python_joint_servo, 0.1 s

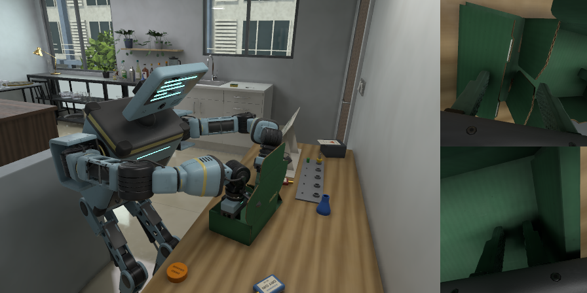R joints 132 7 -101 73 100 -83 60, 569 3 15, 1 0 -100, 9 -100 0, 25. L joints 129 52 -88 98 107 -78 50, 551 219 70, 4 -36 -93, 7 -93 36, 63. Torso joints 299. Base. Camera 992 -672 614, -55 76 -35, 80 59 2
right.servo_j([2.299, 0.114, -1.757, 1.270, 1.747, -1.452, 1.042])
right.gripper.move(0.025)
left.servo_j([2.245, 0.900, -1.538, 1.703, 1.865, -1.367, 0.874])
left.gripper.move(0.063)
torso.move(0.299)
base.move(0.000, 0.000, 0.000)

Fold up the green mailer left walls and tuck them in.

right.servo_j([2.284, 0.108, -1.767, 1.262, 1.740, -1.442, 1.040])
left.servo_j([2.280, 0.899, -1.548, 1.685, 1.840, -1.452, 0.872])
left.gripper.move(0.092)
